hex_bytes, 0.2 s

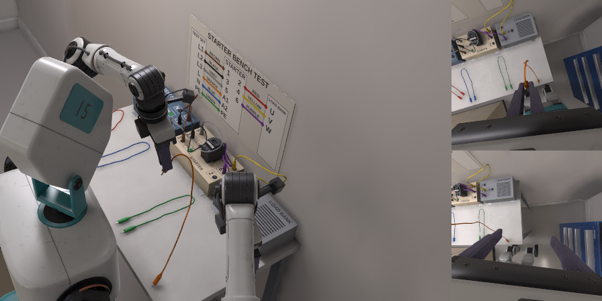R 115 905 669, 10 96 26, 39 20 -90, 128. L -64 892 893, 16 98 7, 44 0 -90, 13. Base. Camera 1309, 7 68 73, 100 -10 0

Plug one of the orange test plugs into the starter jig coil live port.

80080080080080080000088C74A5F07FA989835FFF800800800
